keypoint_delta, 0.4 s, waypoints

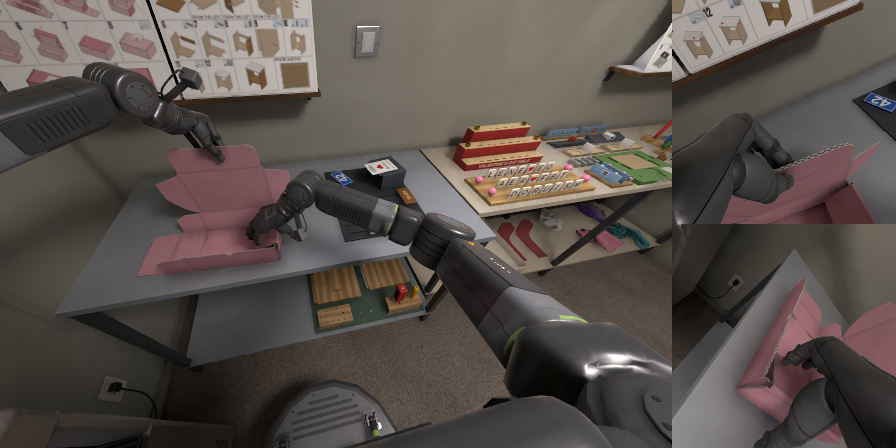R -173 508 414, -4 98 22, -99 0 -15, 96, tips 15 -12 123, 21 95 127, 4 106 125, -12 107 121, -28 103 103. L -289 300 527, 33 94 7, 20 0 -98, 0, tips 9 -35 124, 21 -46 124, 5 -49 123, -12 -48 123, -27 -49 109. Base. Head -12 44. Camera 1381, 1 73 68, 100 -1 0

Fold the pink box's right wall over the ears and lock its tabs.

R498484528502501498501501498t500500500i500499500m500500500r500499500l500501499 L503503500500501499500501499t501461480i497526484m500502499r501506498l500501500 B500500500
